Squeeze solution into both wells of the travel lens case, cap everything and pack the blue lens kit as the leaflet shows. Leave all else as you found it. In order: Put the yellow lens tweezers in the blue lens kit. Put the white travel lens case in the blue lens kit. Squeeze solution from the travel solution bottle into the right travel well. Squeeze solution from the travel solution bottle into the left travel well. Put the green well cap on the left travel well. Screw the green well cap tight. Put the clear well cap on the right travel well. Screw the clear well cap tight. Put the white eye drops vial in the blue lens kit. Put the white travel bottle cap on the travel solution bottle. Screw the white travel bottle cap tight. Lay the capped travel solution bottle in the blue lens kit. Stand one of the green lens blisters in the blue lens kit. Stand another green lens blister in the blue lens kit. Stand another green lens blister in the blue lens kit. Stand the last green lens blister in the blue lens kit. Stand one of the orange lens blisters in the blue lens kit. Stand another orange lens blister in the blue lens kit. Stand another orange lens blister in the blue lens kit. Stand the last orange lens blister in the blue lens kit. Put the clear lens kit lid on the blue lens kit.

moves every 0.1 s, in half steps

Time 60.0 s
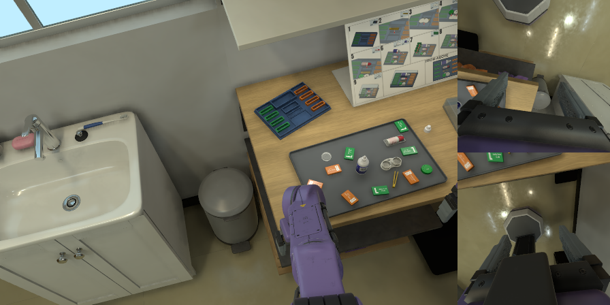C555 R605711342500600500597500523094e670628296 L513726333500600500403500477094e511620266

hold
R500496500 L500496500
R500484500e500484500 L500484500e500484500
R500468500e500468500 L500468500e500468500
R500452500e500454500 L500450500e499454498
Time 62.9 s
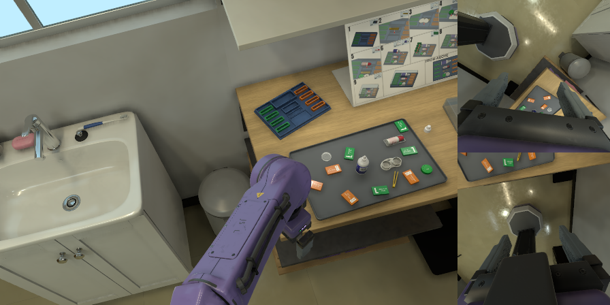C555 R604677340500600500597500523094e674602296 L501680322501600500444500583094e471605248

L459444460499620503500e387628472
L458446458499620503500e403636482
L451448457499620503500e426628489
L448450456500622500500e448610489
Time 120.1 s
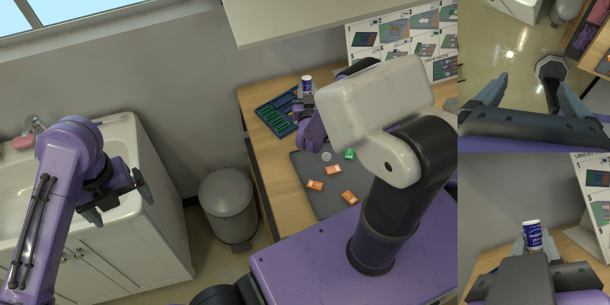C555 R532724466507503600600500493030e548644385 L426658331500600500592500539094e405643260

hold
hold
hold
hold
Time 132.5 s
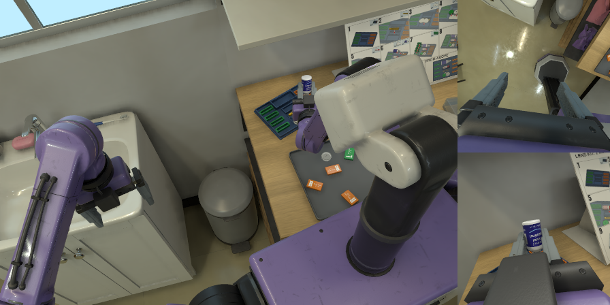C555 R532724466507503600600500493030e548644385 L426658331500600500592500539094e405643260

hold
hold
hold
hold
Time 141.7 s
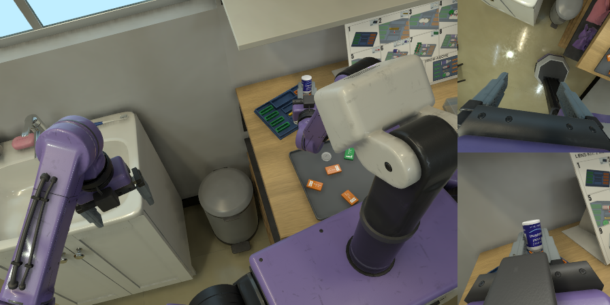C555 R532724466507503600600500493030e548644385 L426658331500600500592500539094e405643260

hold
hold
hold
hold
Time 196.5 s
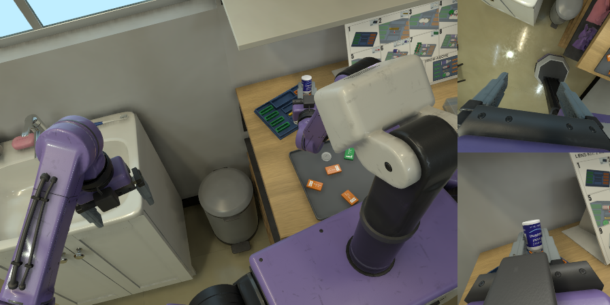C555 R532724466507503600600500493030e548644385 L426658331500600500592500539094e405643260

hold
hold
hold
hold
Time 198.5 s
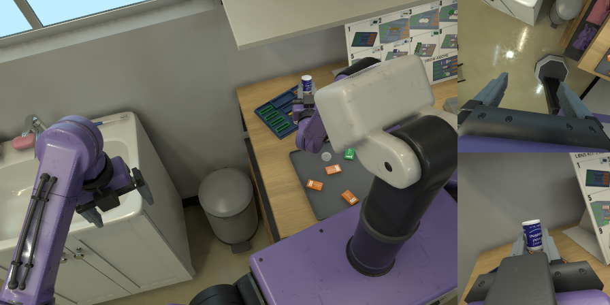C555 R532724466507503600600500493030e548644385 L426658331500600500592500539094e405643260

hold
hold
hold
hold
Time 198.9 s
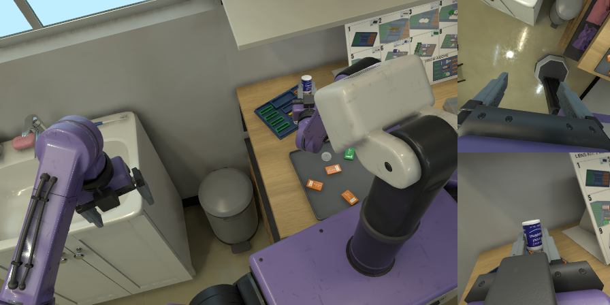C555 R532724466507503600600500493030e548644385 L426658331500600500592500539094e405643260

hold
hold
hold
hold
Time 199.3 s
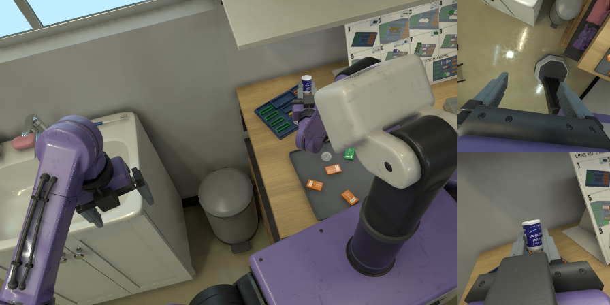C555 R532724466507503600600500493030e548644385 L426658331500600500592500539094e405643260

hold
hold
hold
hold
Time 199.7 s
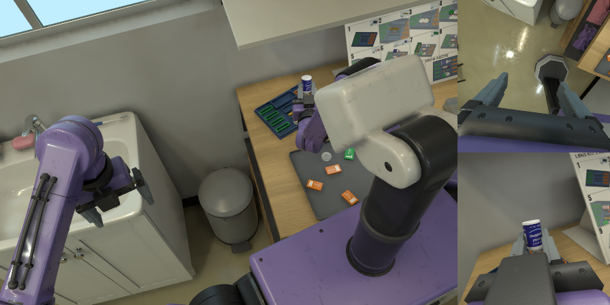C555 R532724466507503600600500493030e548644385 L426658331500600500592500539094e405643260

hold
hold
hold
hold
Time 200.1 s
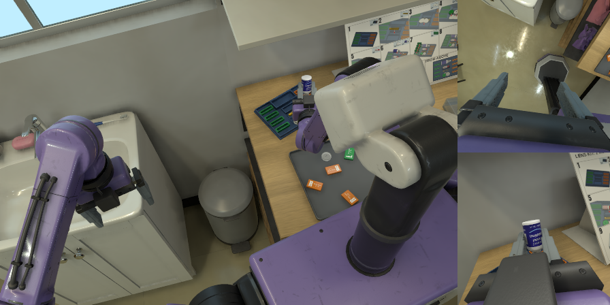C555 R532724466507503600600500493030e548644385 L426658331500600500592500539094e405643260

hold
hold
hold
hold
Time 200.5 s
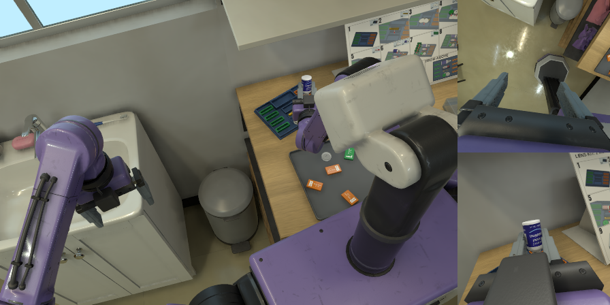C555 R532724466507503600600500493030e548644385 L426658331500600500592500539094e405643260

hold
hold
hold
hold
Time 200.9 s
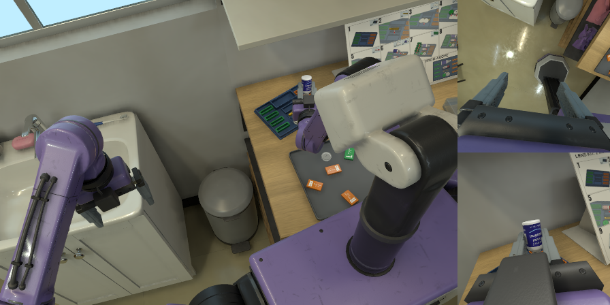C555 R532724466507503600600500493030e548644385 L426658331500600500592500539094e405643260

hold
hold
hold
hold
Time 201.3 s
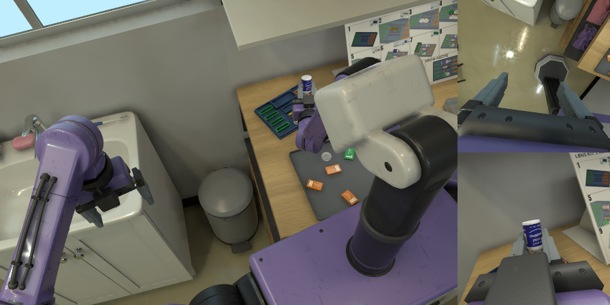C555 R532724466507503600600500493030e548644385 L426658331500600500592500539094e405643260

hold
hold
hold
hold
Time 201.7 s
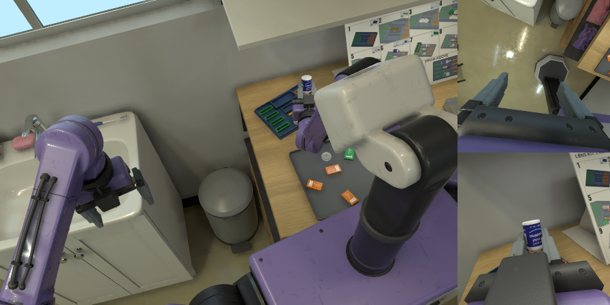C555 R532724466507503600600500493030e548644385 L426658331500600500592500539094e405643260

hold
hold
hold
hold
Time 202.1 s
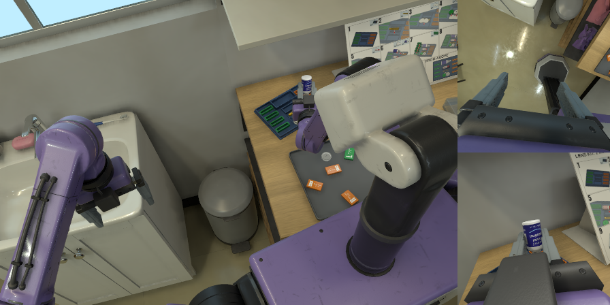C555 R532724466507503600600500493030e548644385 L426658331500600500592500539094e405643260

hold
hold
hold
hold
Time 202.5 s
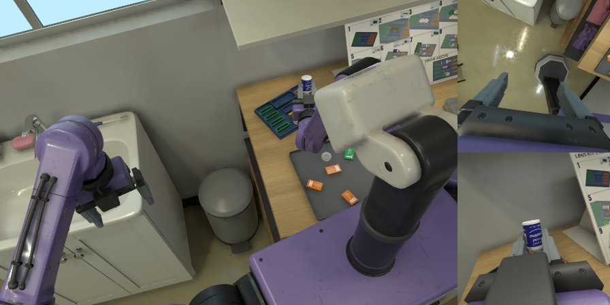C555 R532724466507503600600500493030e548644385 L426658331500600500592500539094e405643260

hold
hold
hold
hold
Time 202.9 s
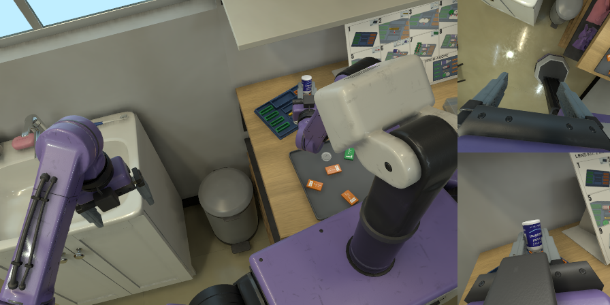C555 R532724466507503600600500493030e548644385 L426658331500600500592500539094e405643260

hold
hold
hold
hold
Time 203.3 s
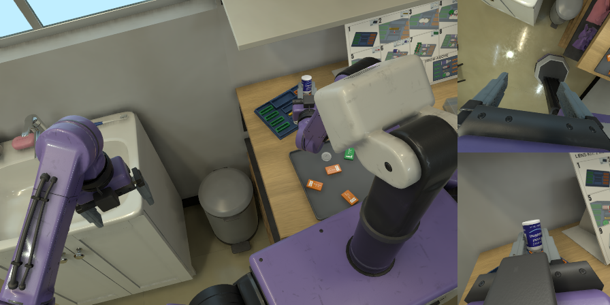C555 R532724466507503600600500493030e548644385 L426658331500600500592500539094e405643260

hold
hold
hold
hold
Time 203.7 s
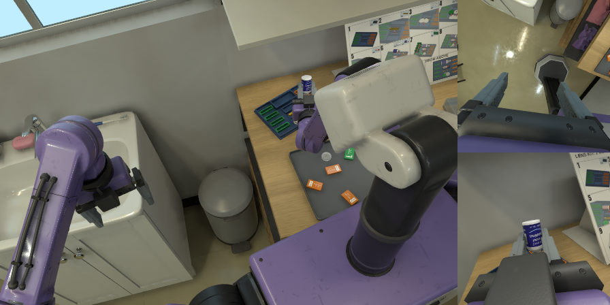C555 R532724466507503600600500493030e548644385 L426658331500600500592500539094e405643260

hold
hold
hold
hold
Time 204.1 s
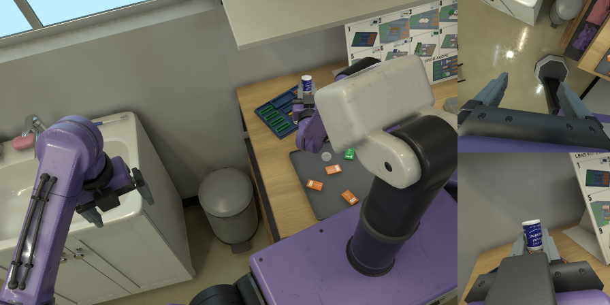C555 R532724466507503600600500493030e548644385 L426658331500600500592500539094e405643260

hold
hold
hold
hold
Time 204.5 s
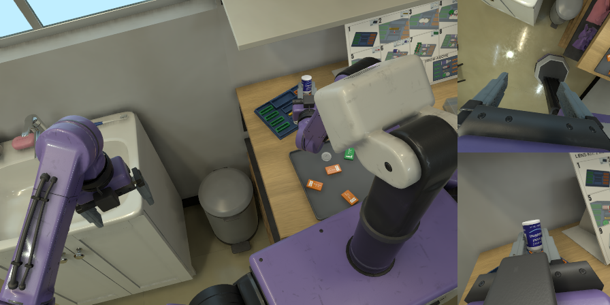C555 R532724466507503600600500493030e548644385 L426658331500600500592500539094e405643260

hold
hold
hold
hold
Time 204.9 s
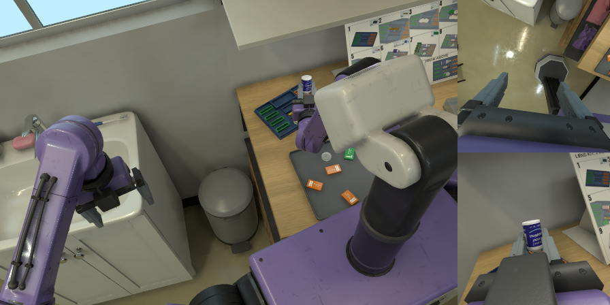C555 R532724466507503600600500493030e548644385 L426658331500600500592500539094e405643260

hold
hold
hold
hold
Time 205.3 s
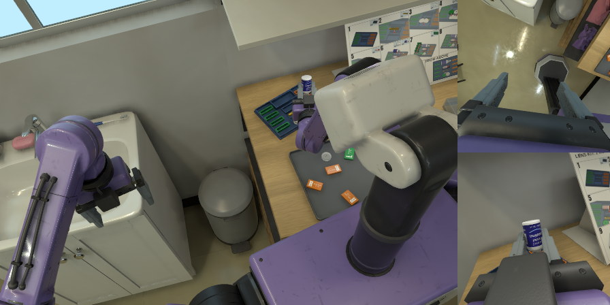C555 R532724466507503600600500493030e548644385 L426658331500600500592500539094e405643260

hold
hold
hold
hold
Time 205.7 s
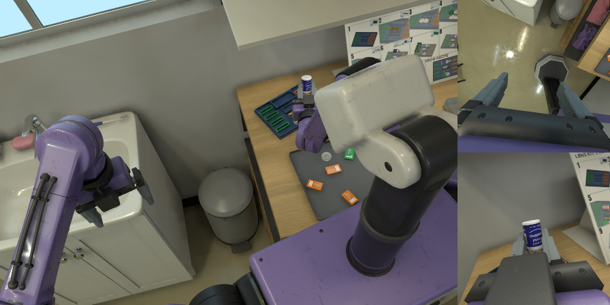C555 R532724466507503600600500493030e548644385 L426658331500600500592500539094e405643260

hold
hold
hold
hold
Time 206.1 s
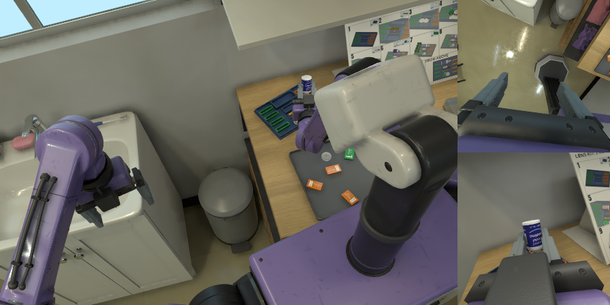C555 R532724466507503600600500493030e548644385 L426658331500600500592500539094e405643260

hold
hold
hold
hold
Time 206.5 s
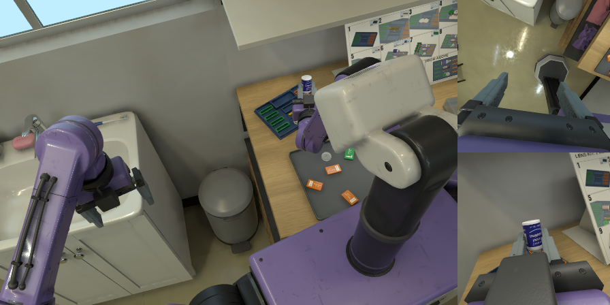C555 R532724466507503600600500493030e548644385 L426658331500600500592500539094e405643260

hold
hold
hold
hold
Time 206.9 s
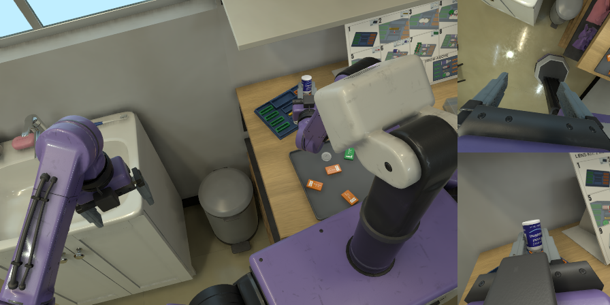C555 R532724466507503600600500493030e548644385 L426658331500600500592500539094e405643260

hold
hold
hold
hold
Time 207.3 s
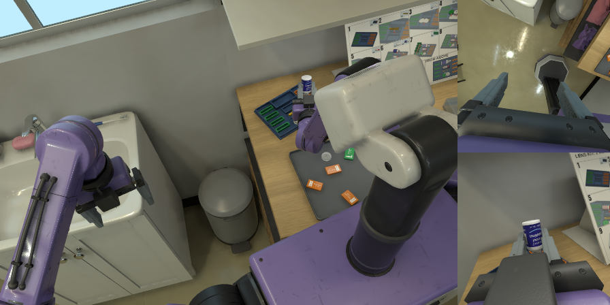C555 R532724466507503600600500493030e548644385 L426658331500600500592500539094e405643260

hold
hold
hold
hold
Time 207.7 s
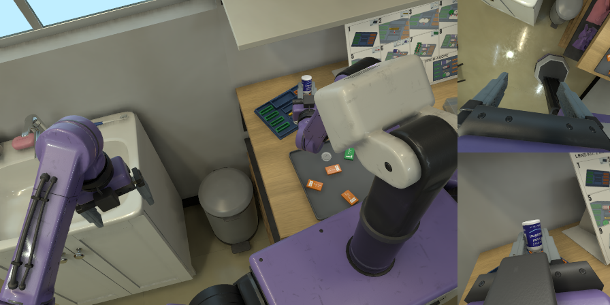C555 R532724466507503600600500493030e548644385 L426658331500600500592500539094e405643260

hold
hold
hold
hold
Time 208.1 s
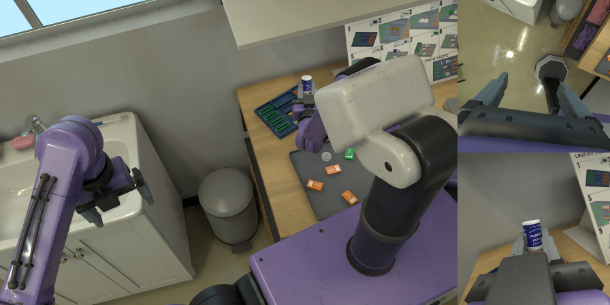C555 R532724466507503600600500493030e548644385 L426658331500600500592500539094e405643260

hold
hold
hold
hold
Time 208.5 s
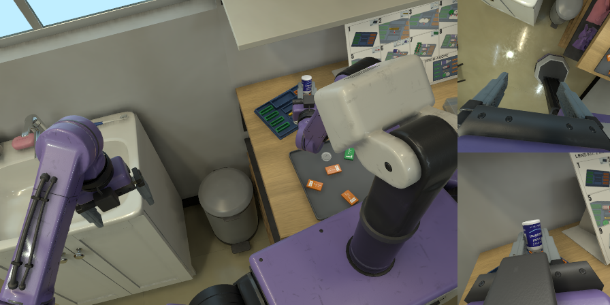C555 R532724466507503600600500493030e548644385 L426658331500600500592500539094e405643260

hold
hold
hold
hold
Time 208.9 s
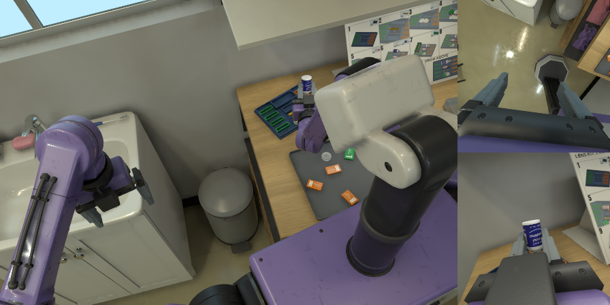C555 R532724466507503600600500493030e548644385 L426658331500600500592500539094e405643260

hold
hold
hold
hold
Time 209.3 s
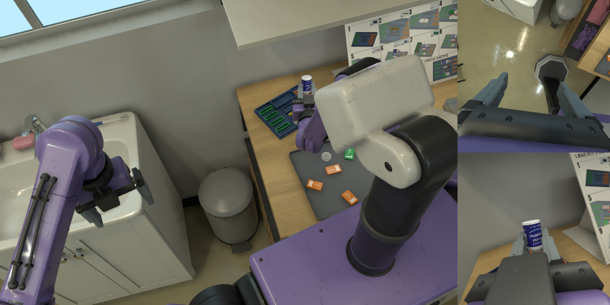C555 R532724466507503600600500493030e548644385 L426658331500600500592500539094e405643260

hold
hold
hold
hold
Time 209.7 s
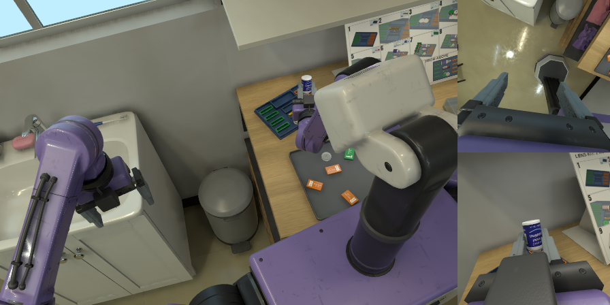C555 R532724466507503600600500493030e548644385 L426658331500600500592500539094e405643260

hold
hold
hold
hold
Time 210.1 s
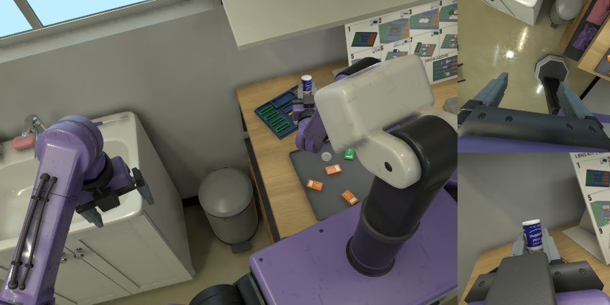C555 R532724466507503600600500493030e548644385 L426658331500600500592500539094e405643260

hold
hold
hold
hold
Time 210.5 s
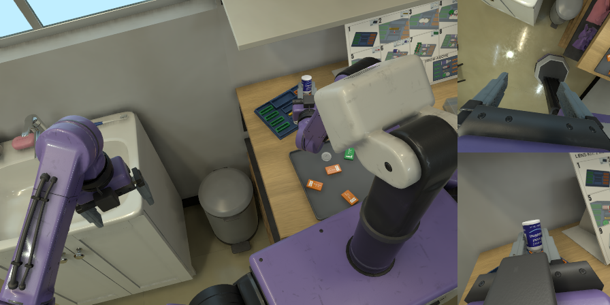C555 R532724466507503600600500493030e548644385 L426658331500600500592500539094e405643260

hold
hold
hold
hold
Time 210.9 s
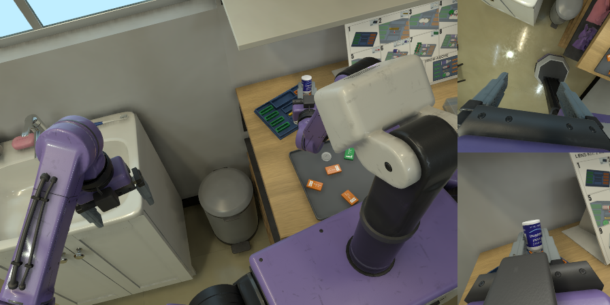C555 R532724466507503600600500493030e548644385 L426658331500600500592500539094e405643260

hold
hold
hold
hold
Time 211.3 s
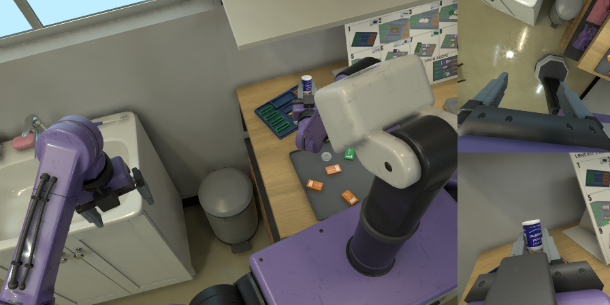C555 R532724466507503600600500493030e548644385 L426658331500600500592500539094e405643260

hold
hold
hold
hold
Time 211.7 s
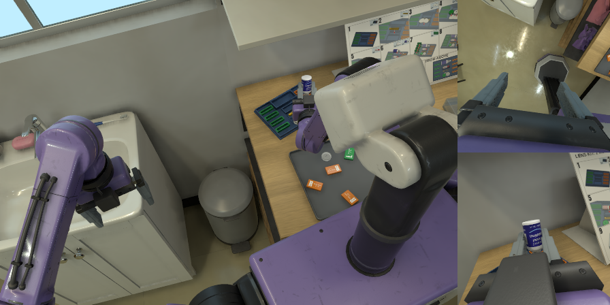C555 R532724466507503600600500493030e548644385 L426658331500600500592500539094e405643260

hold
hold
hold
hold
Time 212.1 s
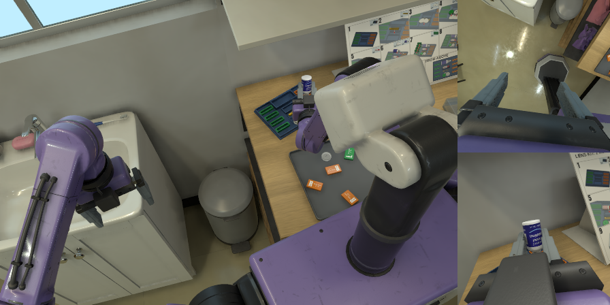C555 R532724466507503600600500493030e548644385 L426658331500600500592500539094e405643260

hold
hold
hold
hold
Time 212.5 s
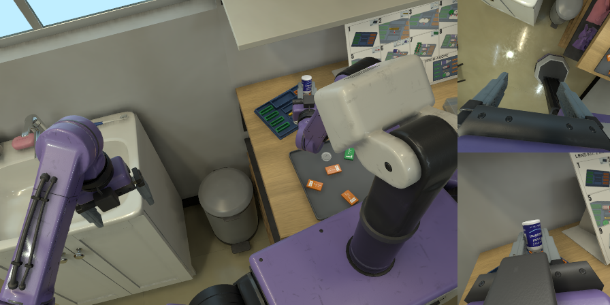C555 R532724466507503600600500493030e548644385 L426658331500600500592500539094e405643260

hold
hold
hold
hold
